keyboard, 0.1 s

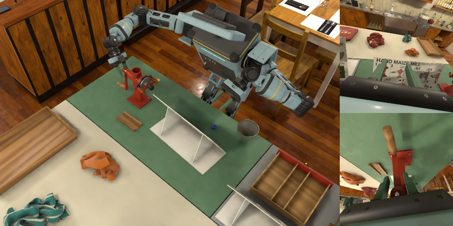R -275 1345 1446, 37 78 -51, 66 16 73, 38. L 226 1135 1014, -74 40 -54, -60 -1 80, 50. Base. Camera 1501, 0 76 65, 100 0 0

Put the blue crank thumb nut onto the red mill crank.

R> a9 r4 w9
